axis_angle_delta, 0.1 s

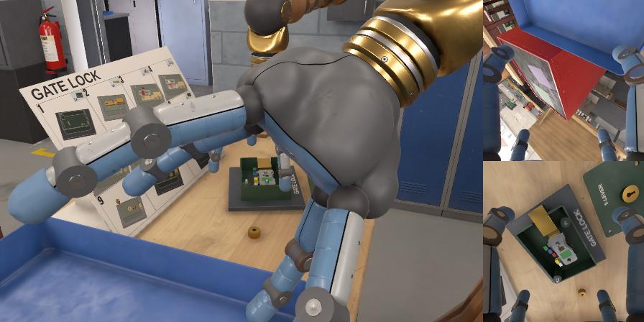R 553 -55 928, 0 0 -100, -35 94 0, 195, tips 0 -109 179, 109 0 179, 0 108 179, -109 0 179. L 586 482 1090, 69 32 -64, -49 -45 -75, 195, tips 0 110 179, 110 0 179, 0 -110 179, -110 0 179. Base. Camera 517 700 1274, 10 -90 -42, -99 -10 -2

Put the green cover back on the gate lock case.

right position: -0.2 -0.1 0.4; rotation: -0.01 0.04 -1.00 1.5; gripper: 17.6; thumb: 0.0 1.2 0.0; index: -1.2 0.0 0.0; middle: 0.0 -1.2 0.0; ring: 1.2 0.0 0.0
left position: 0.0 0.0 0.0; thumb: 0.0 0.0 0.0; middle: 0.0 0.0 0.0
base: 0.0 0.0 0.0
